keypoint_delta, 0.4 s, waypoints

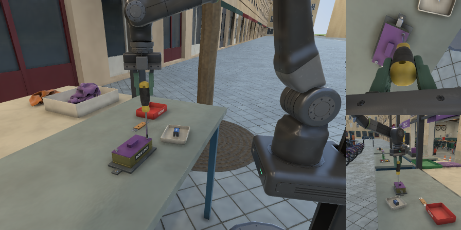R -91 177 633, 0 100 1, 100 0 6, 31. Base. Camera 404, 0 38 93, 100 0 0

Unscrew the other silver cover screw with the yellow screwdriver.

R502502501540499486460499513 B500500500
